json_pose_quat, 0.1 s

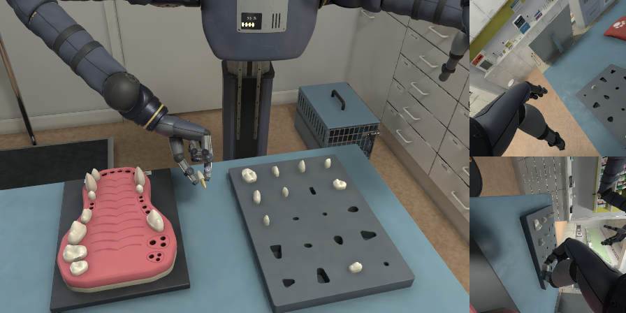R 479 -163 105, 61 24 -76, -36 93 0, 1, tips 15 36 125, 16 59 126, 6 44 65, -10 42 58, -22 41 52. L 545 273 325, 0 0 -100, -100 0 0, 96, tips 15 12 123, 21 -106 124, 4 -106 125, -13 -107 122, -28 -104 102. Base. Camera 1133 -159 682, -77 8 -63, 8 100 2
{"right": {"position": [0.479, -0.163, 0.105], "rotation": [0.343, -0.171, 0.922, 0.064], "gripper": 0.001, "thumb": [0.015, 0.036, 0.125], "index": [0.016, 0.059, 0.126], "middle": [0.006, 0.044, 0.065], "ring": [-0.010, 0.042, 0.058], "little": [-0.022, 0.041, 0.052]}, "left": {"position": [0.545, 0.273, 0.325], "rotation": [0.000, -0.707, 0.707, 0.000], "gripper": 0.096, "thumb": [0.015, 0.012, 0.123], "index": [0.021, -0.106, 0.124], "middle": [0.004, -0.106, 0.125], "ring": [-0.013, -0.107, 0.122], "little": [-0.028, -0.104, 0.102]}, "base": [0.000, 0.000, 0.000]}

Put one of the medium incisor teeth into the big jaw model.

{"right": {"position": [0.478, -0.166, 0.108], "rotation": [0.317, -0.201, 0.924, 0.068], "gripper": 0.000, "thumb": [0.016, 0.045, 0.122], "index": [0.017, 0.050, 0.123], "middle": [0.006, 0.044, 0.064], "ring": [-0.010, 0.042, 0.057], "little": [-0.021, 0.041, 0.052]}, "left": {"position": [0.546, 0.274, 0.324]}}
